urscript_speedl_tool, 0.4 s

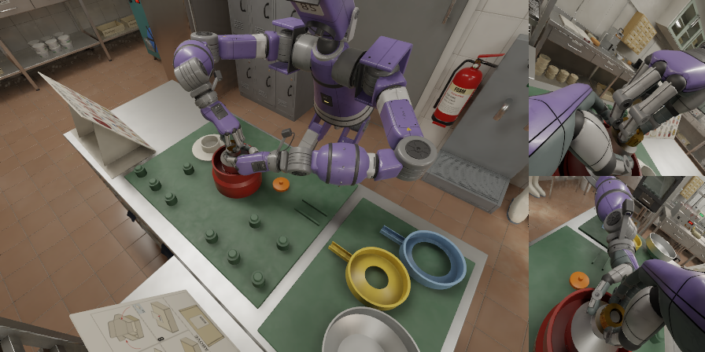R -120 538 583, -1 100 2, 73 2 -69, 29, tips 14 26 124, 24 69 125, 6 69 125, -10 40 64. L -116 567 578, -57 29 77, 80 0 59, 26, tips 15 -18 124, 15 -74 126, 6 -44 65, -10 -42 57. Base. Camera 1585, -3 77 64, 100 4 0

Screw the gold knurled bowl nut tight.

speedl(in_tool([0.000, 0.000, 0.002, -0.02, 0.01, 1.82]), a=5) # right
rq_move(221) # right
set_thumb([0.002, 0.001, -0.001]) # right
set_index([-0.001, -0.005, 0.001]) # right
set_middle([-0.002, -0.004, -0.001]) # right
set_ring([0.000, 0.000, -0.009]) # right
speedl(in_tool([0.000, 0.000, 0.000, 0.00, 0.00, 0.00]), a=5) # left
rq_move(227) # left
set_thumb([-0.002, -0.005, 0.000]) # left
set_index([0.001, 0.006, -0.002]) # left
set_middle([0.000, 0.000, 0.000]) # left
set_ring([0.000, 0.000, 0.000]) # left
set_base([0.000, 0.000, 0.000])
